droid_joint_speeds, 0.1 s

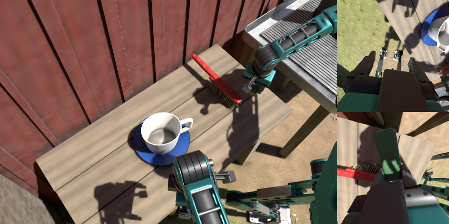R joints 40 105 -65 129 78 -72 142, 249 -449 99, -6 -15 -99, -93 36 0, 47. L joints 107 16 -95 82 -74 92 -114, 472 28 271, 0 0 -100, 0 -100 0, 94. Torso joints 12. Camera 497 222 1050, 5 -48 -87, -99 -12 0

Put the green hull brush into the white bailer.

[0.32, -0.06, 0.53, -0.03, 0.60, -0.41, 0.17, 0.60, 0.00, 0.01, 0.00, 0.01, 0.00, 0.00, 0.01, 0.00, 0.000]
